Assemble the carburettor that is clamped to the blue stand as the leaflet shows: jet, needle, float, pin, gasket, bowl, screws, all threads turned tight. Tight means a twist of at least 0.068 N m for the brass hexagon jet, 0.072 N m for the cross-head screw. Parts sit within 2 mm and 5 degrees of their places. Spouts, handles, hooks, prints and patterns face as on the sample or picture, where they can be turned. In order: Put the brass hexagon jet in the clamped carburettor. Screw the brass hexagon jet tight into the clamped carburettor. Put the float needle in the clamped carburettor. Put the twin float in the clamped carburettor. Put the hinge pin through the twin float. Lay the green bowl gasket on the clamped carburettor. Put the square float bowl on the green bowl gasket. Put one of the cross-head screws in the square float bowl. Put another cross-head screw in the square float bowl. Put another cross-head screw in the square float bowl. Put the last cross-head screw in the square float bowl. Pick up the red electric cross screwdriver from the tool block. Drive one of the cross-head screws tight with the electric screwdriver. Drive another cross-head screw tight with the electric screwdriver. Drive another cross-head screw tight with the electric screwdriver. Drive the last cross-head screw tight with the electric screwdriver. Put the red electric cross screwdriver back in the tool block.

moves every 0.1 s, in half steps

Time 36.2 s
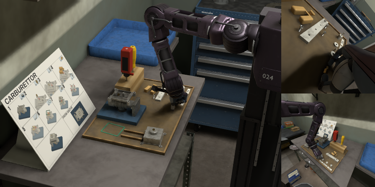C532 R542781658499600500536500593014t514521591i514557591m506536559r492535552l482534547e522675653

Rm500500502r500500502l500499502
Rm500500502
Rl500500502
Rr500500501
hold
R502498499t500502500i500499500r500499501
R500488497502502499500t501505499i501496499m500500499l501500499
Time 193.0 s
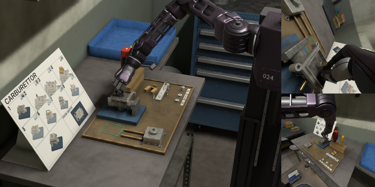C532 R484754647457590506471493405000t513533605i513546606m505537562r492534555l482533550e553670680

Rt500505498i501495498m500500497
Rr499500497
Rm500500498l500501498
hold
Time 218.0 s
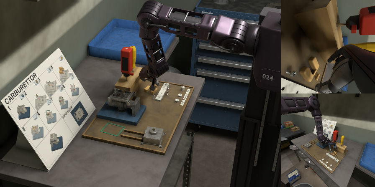C532 R518768690535579551417500556038t512504605i513574606m505537562r491534555l482533550e515668637

R502536499501500502500
R500532497
R502526496
R502520496
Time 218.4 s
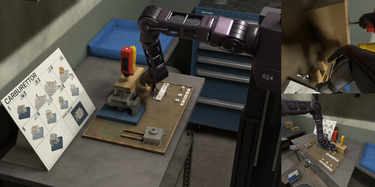C532 R518774690534579551417499556038t512504605i513574606m505537562r491534555l482533550e516674640

R500512497
hold
R502500499
Rt500505500i500496500
hold
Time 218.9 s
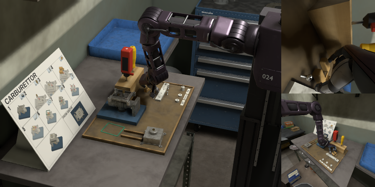C532 R517776690534579551417499556037t512505605i513574606m505537562r491534555l482533550e516676641

Ri500496500
Rt500504500i500496500
Ri500496500
Rt500499500i500500499
Rt501504500i501496500m500500499
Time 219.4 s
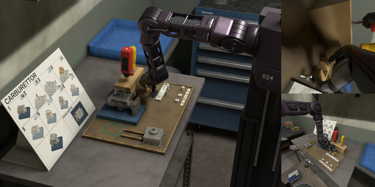C532 R518776690534579551417499556032t512509605i513570605m505537562r491534555l482533550e516676641

Rt501507500i501493500m500500497r500500497l501500498
hold
Rt500508499i500492499m500500497
Rm500500497r500500498l501500498
Rr500500498
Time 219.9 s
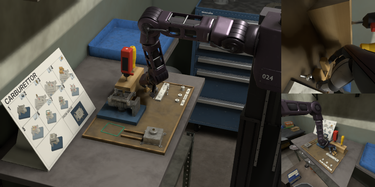C532 R518776690534579551417499556030t512510605i513568605m505537559r492534553l482533548e516675641

Rm500500497r500500498l500500498
hold
R502492499m500500498r500501498l500501498
R502478499
R500460497500498500500
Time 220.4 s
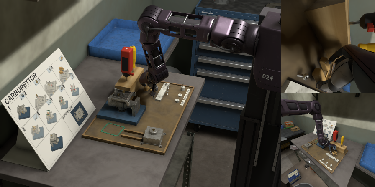C532 R517773690534579551417500556030t512510604i513568605m505537555r492534549l482534544e516674640

R500442493500494500500
R498422487500488500500
R493402480500482500500m500501499r500501499l500501499
R491394474500476500500
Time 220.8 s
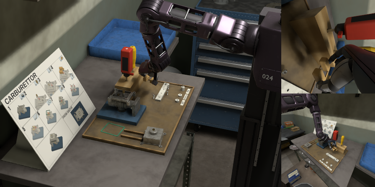C532 R516758688529579554412500548030t512510604i513568605m505537554r492535549l482534544e515662634

R490396473502474499500e518406471
R488410471502470499500e527412490
R487434470500468500500e530428507
R486458468500464500500e523454508
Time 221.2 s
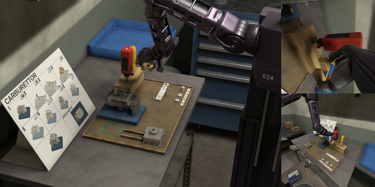C532 R513742682518579559404500529030t512510604i513568605m505538554r492535548l482535544e519645631

R484480465500460500500e514478509
R482492463500458500500
R482498463500458500500
R482500463501458502500
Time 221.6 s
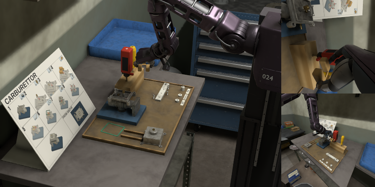C532 R509740676501579562400500502030t512510604i513568605m505538554r492535548l482535543e521642632

R484500462500458500500
R484500462500458500500
R482498463500458500500
R482500463500458500500e495508496
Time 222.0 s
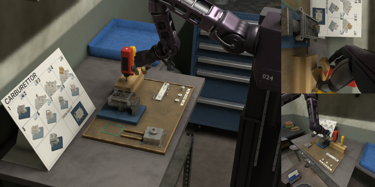C532 R505740669483579560404500473030t512510604i513568605m505538554r492535548l482535543e521642633

R482500463500456500500e495508496
R482500463500458500500
R482500463500458500500
R482500463500458500500
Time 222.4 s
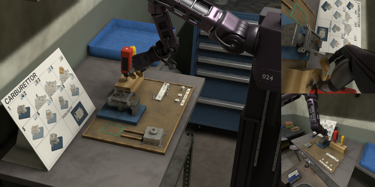C532 R500741662468579553415500447030t512510604i513568605m505538554r492535548l482535543e521643632

R482500463500456500500e504498512
R481498464500456500500e508496517
R482498466500458500500
R482500466500458500500
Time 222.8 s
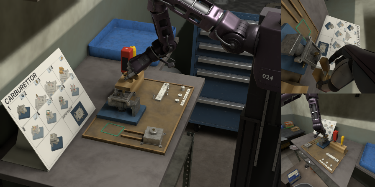C532 R496740656455579543431501428030t512510604i513568605m505538554r492535548l482535543e522642635

R481504464500458500500
R481512464500458500500
R482518466500458500500
R486526471500464500500
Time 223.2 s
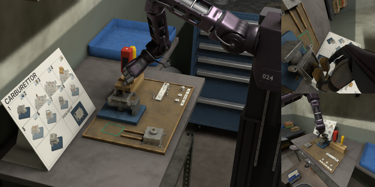C532 R492743648445579527457501410030t512510604i513568605m505538554r492535548l482535543e521644635

R488530477500472500500
R492532483500482500500
R496534491
R500528497
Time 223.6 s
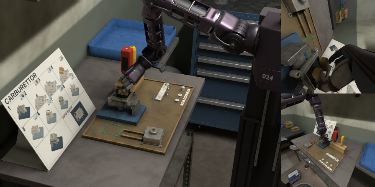C532 R490750645442579521467501406030t512510604i513568605m505538554r492535548l482535543e519650637

R502516499
hold
hold
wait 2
R503504498
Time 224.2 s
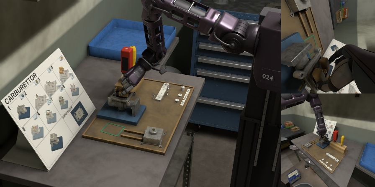C532 R490751646442579521467501406030t512510604i513568605m505538554r492535548l482535543e519652638

R502510496499500498500
R502512496
R500512497
hold
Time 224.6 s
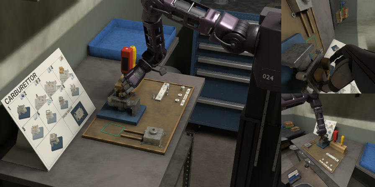C532 R490753645442579521467500406031t511510604i512568605m505538554r492535548l482535543e518653639

hold
hold
hold
R500500500t503508500i501493500
hold
hold
hold
R500500497
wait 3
Rt501505500i500496500
Rt500501500i500499500
Rt500498500i500502500
Rt500496500i500504500
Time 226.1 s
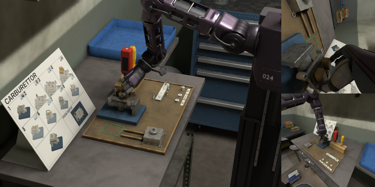C532 R490753645443579521467500406032t511509604i512569605m505538554r492535548l482535543e518654639

Rt500496500
R502498499m500500501r500500501l500500501
Rt501499500m500499504r500498502l500498502
Rm500499506r500497503l500499504
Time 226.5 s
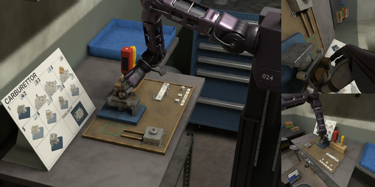C532 R490753645443579521467500406037t512505604i512573605m505537556r492534550l482533545e518654639

Rm500499506r500498503
Rm500500504r500501504l500500502
Rr500501504l500500501
Rm500500501l500500501
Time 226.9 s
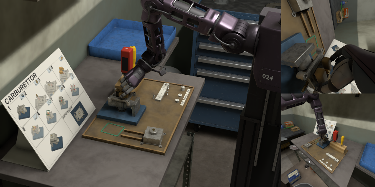C532 R490753645443579521467500406037t512505604i512573605m505537561r492534555l482533548e518654639

Rm500500501l500500501
Rl501499502
hold
Rl500500501
R502500496
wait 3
R502486499
R503472498
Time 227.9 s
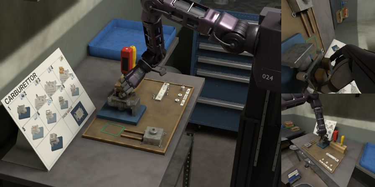C532 R490753645443579521467500406037t512505604i512573605m505537562r492534555l482533550e519653639

R503462498
R505466496
R503478498
R500490497
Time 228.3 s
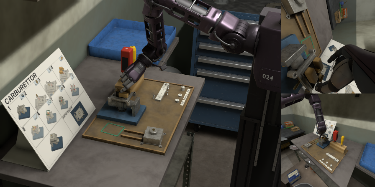C532 R490746645443579521467500406037t512505604i512573605m505537562r492534555l482533550e520648637

hold
hold
hold
Re503500508
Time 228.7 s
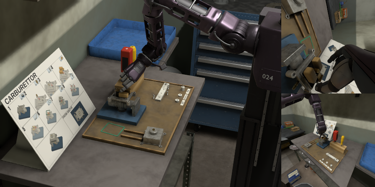C532 R490746645443579521467500406037t512505604i512573605m505537562r492534555l482533550e520647637

Re514494529
Re524490545
Re531490554
Re532492553
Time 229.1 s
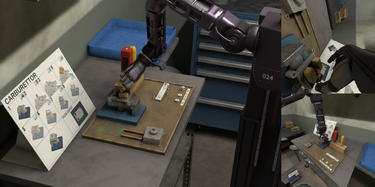C532 R490746645442579520467500406037t512505604i512573605m505537562r492534555l482533550e524646644

Re536494555
Re538498557
Re540502557
Re543504558
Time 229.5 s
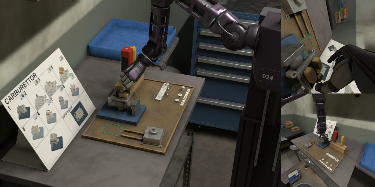C532 R490746645442579521467500406037t512505604i512573605m505537562r492534555l482533550e531644654

R502498499e547510560
Re549514558
Re548522557
Re549528556
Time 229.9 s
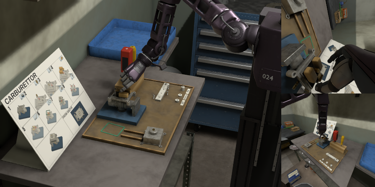C532 R490746645443579521467500406037t512505604i512573605m505537562r492534555l482533550e541647666

Re554532555
Re554536552
Re553540548
Re548542541
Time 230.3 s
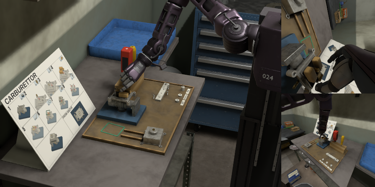C532 R490746645443579521467500406037t512505604i512573605m505537562r492534555l482533550e551653676

Re544542535
Re540538530
hold
Re525528516
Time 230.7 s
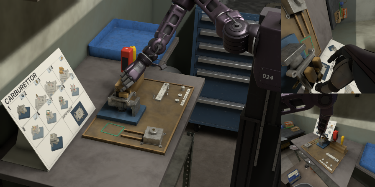C532 R490746645443579521467500406037t512505604i512573605m505537562r492534555l482533550e559659681

hold
Re520526513
hold
hold
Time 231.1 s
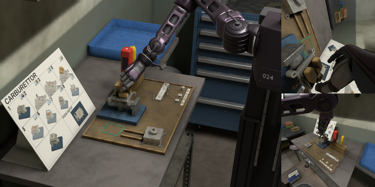C532 R490746645443579520467500406037t512505604i512573605m505537562r492534555l482533550e562663683

Re513516508
hold
hold
R500498497499498498500
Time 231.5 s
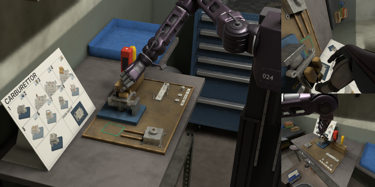C532 R490746645443579520467500406037t512505604i512573605m505537562r492534555l482533550e564665684

R500498497497500492500
R499498498494500485500
R499498498493500478500
R497496500492498473500
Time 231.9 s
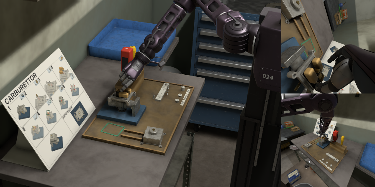C532 R490746645452586517467500406037t512505604i512573605m505537562r492534555l482533550e561663683

R496494498490500470500
R496496498489500468500
R497496500489500468500
R497496500490498470500
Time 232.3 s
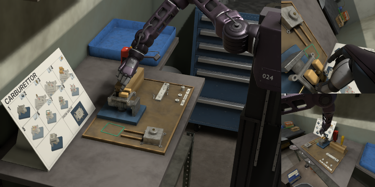C532 R490746646471595510468500405037t512505604i512573605m505537562r492534555l482533550e555659679

R499496498491500474500
R499498498494500482500
R499498498496500488500
R500498497497500492500
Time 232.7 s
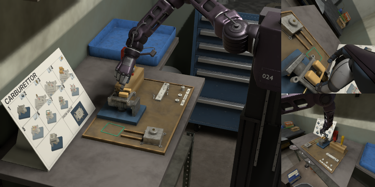C532 R490746646482598506468499405037t512505604i512573605m505537562r492534555l482533550e551658677

hold
R500500497
hold
hold
R502508496
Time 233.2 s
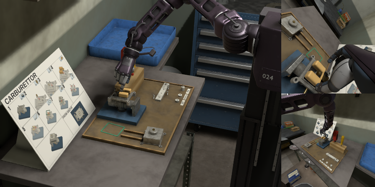C532 R490746646483598505468499405037t512505604i512573605m505537562r492534555l482533550e550658677

R502516496
R502522496503500500500
R500522497
R500520497
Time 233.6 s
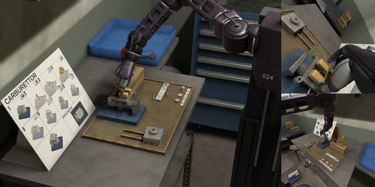C532 R490750645483598506468500405037t512505604i512573605m505537562r492534555l482533550e549660677

R502518496
hold
hold
R500500497
Rt500505500i500495500
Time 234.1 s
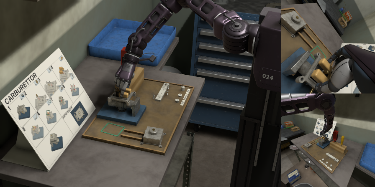C532 R490752645483598506468500405037t512505604i512573605m505537562r492534555l482533550e549662677

hold
R500498497i500495500
Rt501500500i500499500
Rt501504500i501495500m500500499
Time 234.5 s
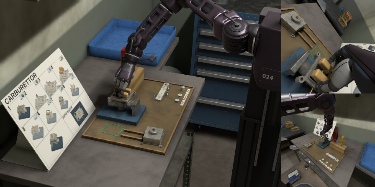C532 R490752645483598506468500405032t512508604i512569605m505537562r492534555l482533550e549662677

Rt500508500i501492500m500500497r500500497l501500498
hold
Rt500509499i501492499m500500497
Rm500500497r500500498l500500498
Rr500500498
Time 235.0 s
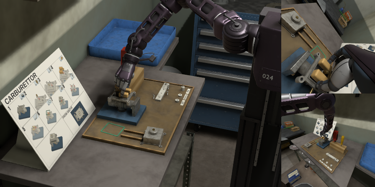C532 R490752645483598506468500405030t512510604i513568605m505537558r492534552l482533547e549662677

Rm500500497r500500498l500500498
hold
Rm500500498r500501498l500501498
hold
R500498497501500502500
hold
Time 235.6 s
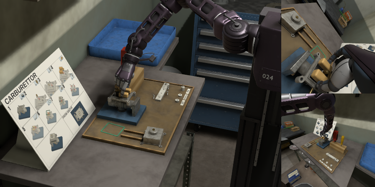C532 R490752645483598506468500405030t512510604i513568605m505537555r492534549l482534544e549662677

R500500497500500503500t501508500m500501499r499501499l500501499
R502500496500500503500
hold
R503498498501500502500
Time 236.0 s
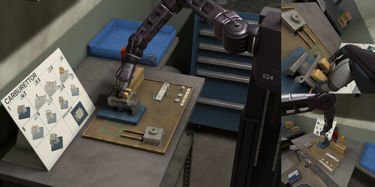C532 R490752645481598506468500405031t513509605i513568605m505538554r491535548l482535544e549662677

R502498499501500502500
hold
R500500497501500502500
R500500497500500503500
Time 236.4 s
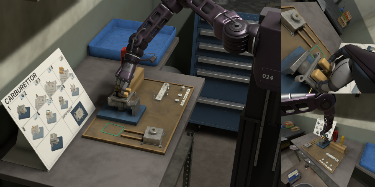C532 R490752646480598507468500405031t513509605i513568605m505538554r491535548l482535544e550662677

hold
hold
R502500496501500502500
hold
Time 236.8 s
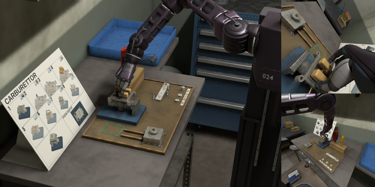C532 R490752646479598506468499405031t513509605i513568605m505538554r491535548l482535544e550663678

R500502497
R500504497
R500506497
R500498497
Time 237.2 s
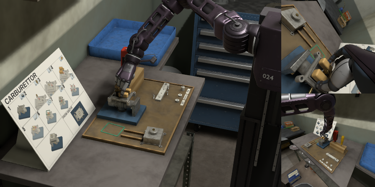C532 R490752645479597507468499405031t513509605i513568605m505538554r491535548l482535544e550663678

hold
hold
hold
hold
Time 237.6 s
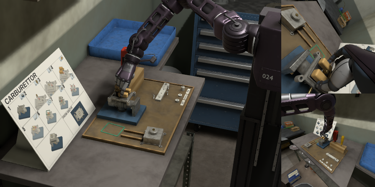C532 R489752645479597507468499405031t513509605i513568605m505538554r491535548l482535544e550663678

hold
R502502496
hold
R502504496
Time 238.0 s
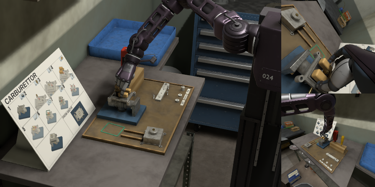C532 R489752645479597507467499405031t512509605i513568605m505538554r491535548l482535544e550663678

R503504498
hold
hold
R500500497
hold
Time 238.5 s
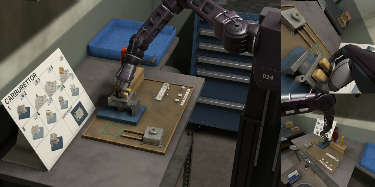C532 R489752645479597507467499405031t512509605i513568605m505538554r491535548l482535544e550663678

hold
R498502497
hold
R499504496
R500504497
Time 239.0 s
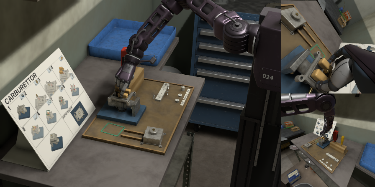C532 R489753645479598507468499405031t513509605i513568605m505538554r491535548l482535544e550664678

hold
hold
hold
hold
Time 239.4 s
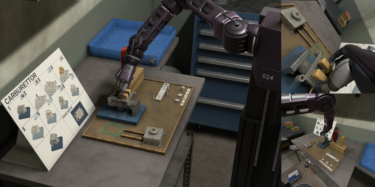C532 R489753645479597507468499405031t513509605i513568605m505538554r491535548l482535544e550664678

R502498496500502503500
hold
R503498498500500503500
hold
